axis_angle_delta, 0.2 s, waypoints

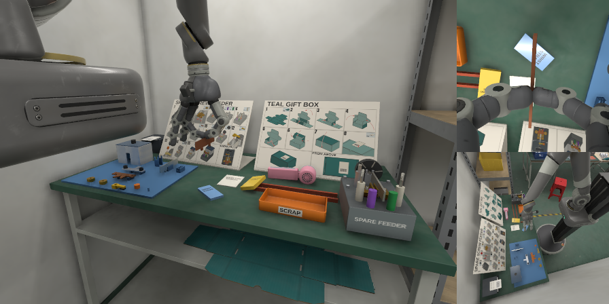R 493 22 982, 1 -6 -100, -6 100 -6, 0, tips 0 -12 157, 30 95 176, 0 8 160, -30 95 177. Base. Camera -98 -325 1130, 87 40 -27, 42 -91 -1

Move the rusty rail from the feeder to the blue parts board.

position: -0.8 10.6 -3.7; rotation: 0.93 0.10 0.34 3.4; thumb: 0.0 1.0 -0.7; index: 0.0 0.1 -0.1; middle: 0.0 -1.7 -1.1; ring: 0.0 0.0 0.0
base: 0.0 0.0 0.0
